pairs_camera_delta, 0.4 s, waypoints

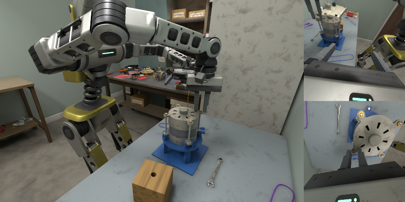R 177 27 540, 2 92 39, -97 -7 22, 19. L 127 -86 785, -55 63 -55, -80 -22 56, 110. Base. Camera 426, -2 -92 -39

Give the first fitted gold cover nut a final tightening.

R: position x=-15 y=-29 z=+0 rotation rx=-0.5 ry=-25.7 rz=-10.9 | L: position x=+0 y=+0 z=+0 | base forward=+0 left=+0 turn_left=+0.0
